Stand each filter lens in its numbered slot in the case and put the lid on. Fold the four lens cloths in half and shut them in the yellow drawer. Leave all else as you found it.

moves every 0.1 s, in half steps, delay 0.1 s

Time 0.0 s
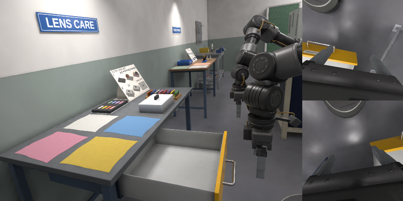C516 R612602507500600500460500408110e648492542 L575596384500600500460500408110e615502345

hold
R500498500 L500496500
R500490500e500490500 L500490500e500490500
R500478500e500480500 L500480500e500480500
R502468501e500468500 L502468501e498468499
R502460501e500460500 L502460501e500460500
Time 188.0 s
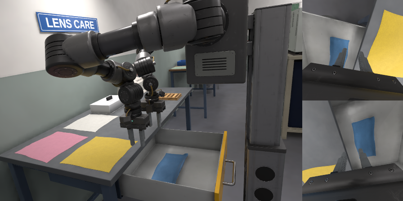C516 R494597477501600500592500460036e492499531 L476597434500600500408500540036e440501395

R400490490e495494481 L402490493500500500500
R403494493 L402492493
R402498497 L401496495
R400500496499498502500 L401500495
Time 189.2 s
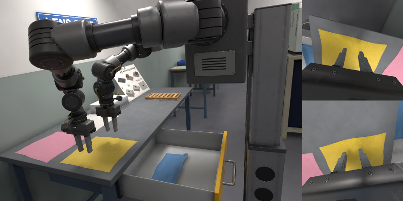C516 R443597475501600500592499462036e489500506 L424597431501600500408501539036e439494382

hold
hold
hold
R502518501 L501518498
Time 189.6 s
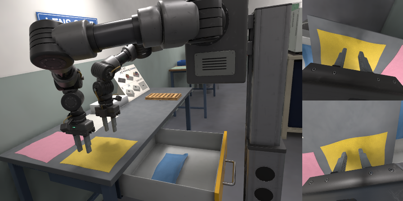C516 R443597475500600500592500462036e489500504 L424597431500600500408500539036e439494382

R502536501 L501536498
R503548499499502502500 L503546499500498500500
R501544498 L500544500
R502540501 L502538501
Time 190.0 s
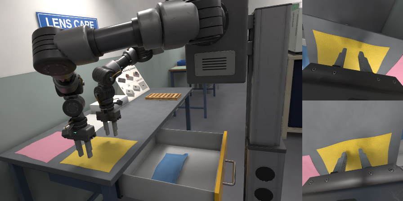C516 R443603475500600500592500461036e490504503 L424603431501600500408500539036e440498383

R502530501 L500530500499500502500
R502518501 L500516500
hold
L502500501
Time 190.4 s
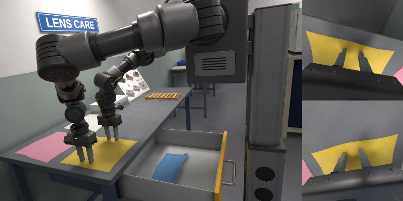C516 R443609475500600500592500461036e491509501 L424609431500600500408500538036e440502384

hold
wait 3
R500502500 L500502500
R500504500 L500504500
R500506500 L500506500
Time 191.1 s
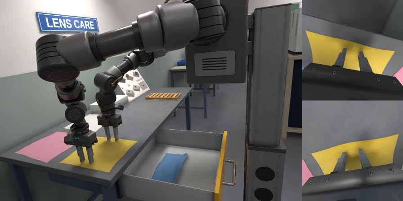C516 R443609475499600500592500461036e491509501 L424609431500600500408500538036e440502384

R500504500 L500506500
R500504500 L500506500
R500506500 L502506501
R500506500 L502506501
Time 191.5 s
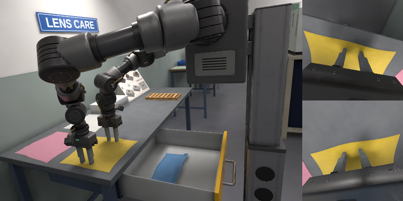C516 R443610475499600500592501461036e491510500 L424610431500600500408500538036e440503385

R500506500
hold
hold
R500506500500500500490 L500506500501500498490
R500506500500500500490 L500506500501500498490
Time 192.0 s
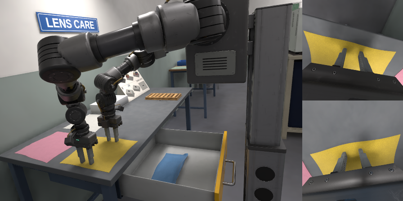C516 R443610475499600500592501461036e491511500 L424610431499600500408500538036e440503385

R500506500500500500490 L500506500500500500490
R499506502500500500490 L500504500500500500490
R497506501500500500490 L500506500500500500490
R497506501500500500491 L500506500501500498490
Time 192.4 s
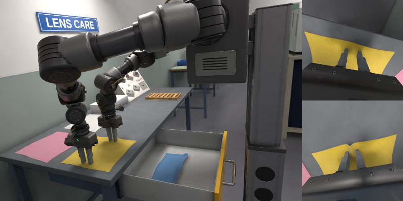C516 R443610475500600500592500461018e491511499 L424610431499600500408500538026e440504385

R499506502500500500493 L500506500500500500491
R499506502500500500495 L500506500500500500491
L500506500500500500495
hold
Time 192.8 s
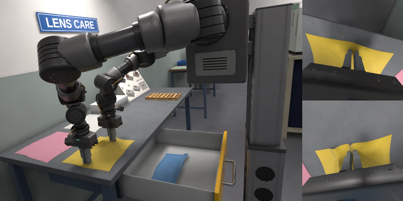C516 R443610475500600500592500461007e491511499 L425610431499600500408499538008e440504385

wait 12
R499508502
hold
R499506502
hold
hold
hold
hold
hold
hold
hold
hold
hold
R499508502
hold
R499506502
hold
hold
hold
hold
hold
hold
hold
R499508502
hold
R499506502
hold
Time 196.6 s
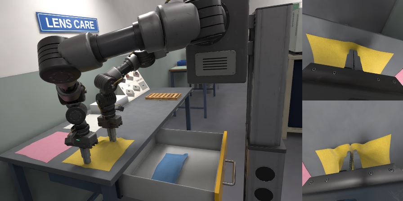C516 R443610475500600500592500461007e491511499 L425610431499600500408499538001e440504385

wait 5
R499508502
hold
hold
L498498499
L498492499
L498492499
hold
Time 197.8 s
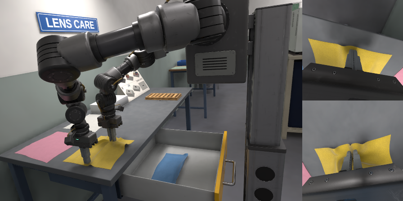C516 R443610475500600500592500461007e491511499 L425609431499600500408500539000e440503384

hold
hold
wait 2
L497502503
hold
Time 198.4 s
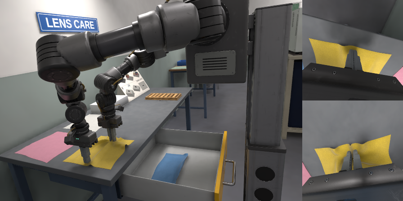C516 R443610475500600500592500461007e491511499 L425609430499600500408500538000e440503384

hold
hold
L499500502500500500540
L500500504501502498540
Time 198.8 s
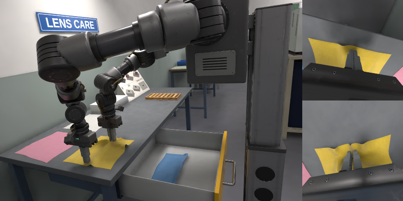C516 R443610475500600500592500461007e491511499 L424609431499600500408500538000e440503384

L502500505499502497540
L502500505498502499527
L500500504500500500500
hold
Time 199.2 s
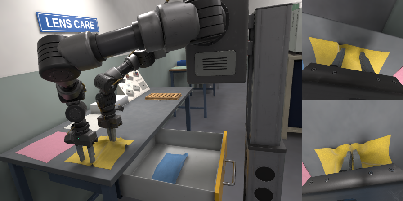C516 R443610475500600500592500461007e491511499 L425608432500600499408500540044e440503385

L498502499
hold
hold
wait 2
L500504500
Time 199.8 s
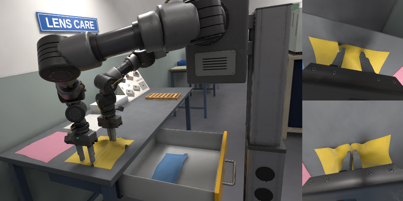C516 R443610475500600500592500461007e491511499 L425608432500600500408500539044e440503385

L500506500
L500508500
L497506501
hold
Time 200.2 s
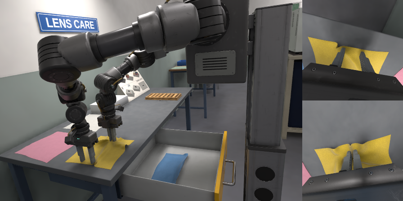C516 R443610475500600500592500461007e491511499 L425609432500600500408500539044e440503385

L497504501
L500506500
L500506500
hold
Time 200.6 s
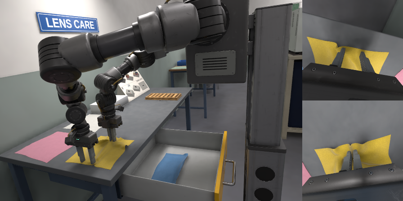C516 R443610475500600500592500461007e491511499 L425610432500600500408500539044e440504385

hold
L498504499498500499490
L498506499498500499490
L498506499500500500490
L500508500500500500490
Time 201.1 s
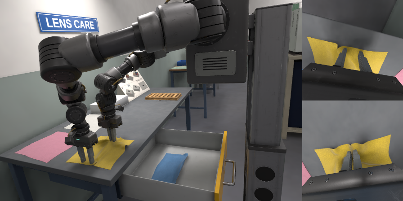C516 R443610475500600500592500461007e491511499 L424610432500600500408500539033e440504386

L500508500500500500490
L500506500501500498490
L500508500501500498490
L501508498499500497491
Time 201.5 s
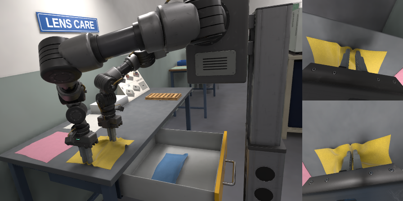C516 R443610475500600500592500461007e491511499 L424610432500600500408500539016e440504386

L501508498498500499492
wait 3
L501506498
hold
L501508498
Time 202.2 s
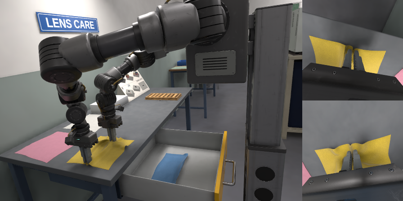C516 R443610475500600500592500461007e491511499 L425610432500600500408500539008e440504386

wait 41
L501506498501500498510
L501502498
hold
hold
hold
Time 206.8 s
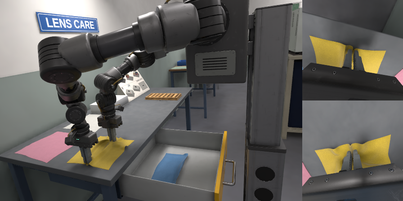C516 R443610475500600500592500461007e491511499 L425610432500600500408500539012e440504385

hold
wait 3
L497488501
L497476501
L500466500
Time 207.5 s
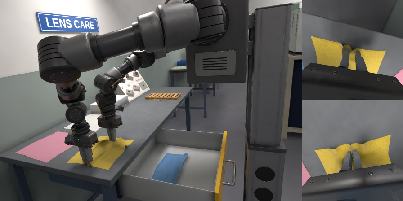C516 R443610475500600500592500461007e491511499 L425608432501600500408500539018e440504385

L504468500
L503478499
hold
L500500500
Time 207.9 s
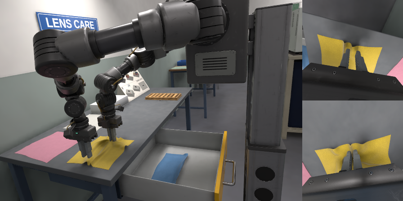C516 R443610475500600500592500461007e491511499 L425603431500600500408500539018e440500383

hold
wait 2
L482502508500500500517
L466504514
L455506521
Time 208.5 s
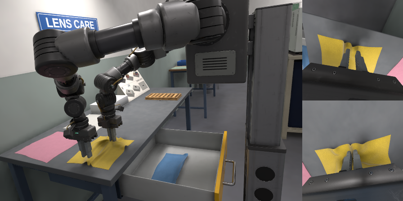C516 R443610475500600500592500461007e491511499 L425603432501600500408500539022e440500384

L457508521
L458514518
L464522516499500502500
L471526512
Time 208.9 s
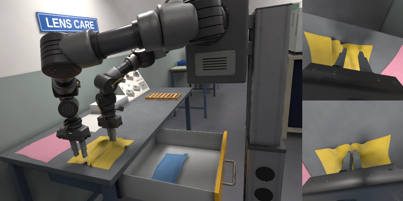C516 R443610475500600500592500461007e491511499 L416604435501600500408501539035e440501390

L479524509499502502500
L487514506
hold
hold
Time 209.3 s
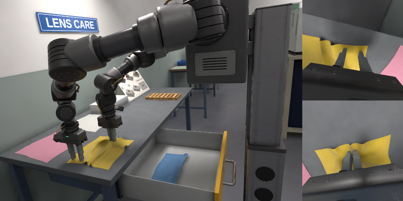C516 R443610475500600500592500461007e491511499 L412609437500600500408500540035e441505396

L500502500
hold
hold
L500504500
L500506500
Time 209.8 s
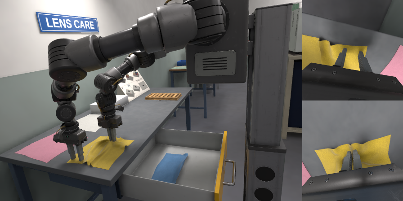C516 R443610475500600500592500461007e491511499 L412609437500600500408500540035e441505396

hold
L497506501
hold
L499506502
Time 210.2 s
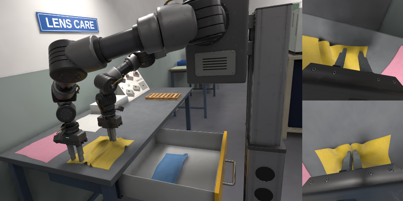C516 R443610475500600500592500461007e491511499 L412610437500600500408500540035e441505396

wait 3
L495504502
L491504505
L486504507
L484504507
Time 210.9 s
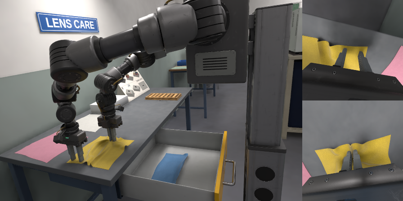C516 R443610475500600500592500461007e491511499 L412610437500600500408500540035e441506397

L484504509
L484504509
L483504510
L482504508
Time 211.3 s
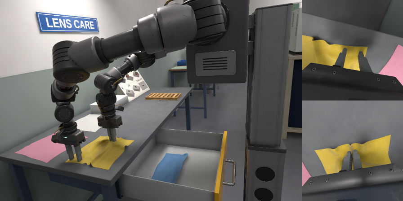C516 R443610475500600500592500461007e491511499 L409610439500600500408500540035e442506400

L482504508
L482504508
L484504509
L484504507
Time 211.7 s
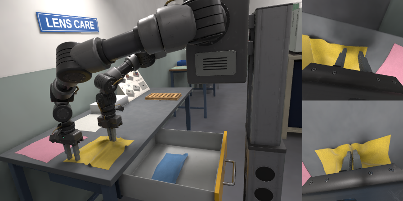C516 R443610475500600500592500461007e491511499 L406610440500600500408500540034e443507403

hold
L492504503
hold
hold
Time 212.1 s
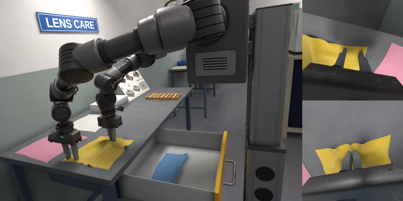C516 R443610475500600500592500461007e491511499 L405610441500600500408500540035e443508405

hold
L497494501
L500482500
L508470497
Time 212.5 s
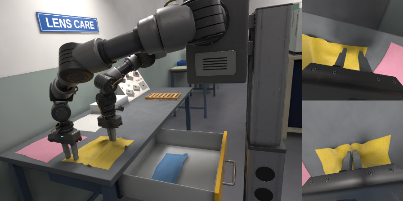C516 R443610475500600500592500461007e491511499 L405609441500600500408500540035e443508405

L522468489
L535480484
L544492481501498498500
L548500478
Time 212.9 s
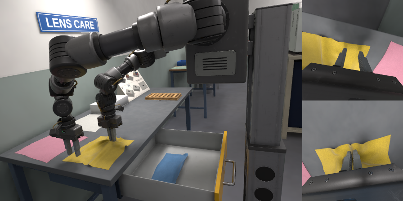C516 R443610475500600500592500461007e491511499 L410604439499600500408499540035e441503398

L548500478
L545502479
L542502482
L532502485
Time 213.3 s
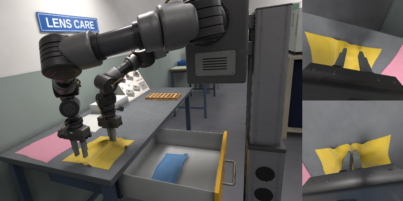C516 R443610475500600500592500461007e491511499 L419604434500600500408500539035e440502388

L523500490
hold
L504502500
hold
